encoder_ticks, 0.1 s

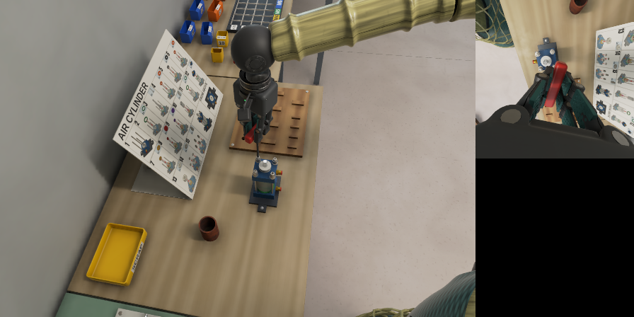R joints 160 25 30 100 -32 -75 129, 675 -187 256, 0 1 -100, 99 -11 0, 17. Torso joints 453. Base. Camera 403 276 921, 33 -46 -83, -86 -51 -7
3864,2337,2392,3188,1682,1190,3512,17,453,0,0,2048

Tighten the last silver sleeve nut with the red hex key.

3856,2349,2416,3178,1665,1163,3433,0,453,0,0,2048
